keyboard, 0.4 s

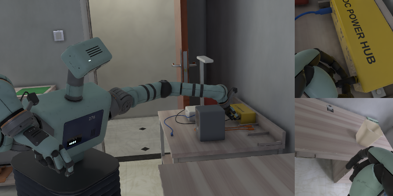R -214 300 563, 5 96 27, 85 10 -52, 37, tips 13 5 95, 12 73 96, 5 37 62. L 456 550 1480, 64 68 -36, 13 -56 -82, 2, tips 12 -28 90, 16 -48 93, 5 -37 53. Base. Camera 574, -2 26 97, 100 6 0

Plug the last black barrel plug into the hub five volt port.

L> z10 thumb 0 8 0 index -3 -10 -1 middle 0 1 3
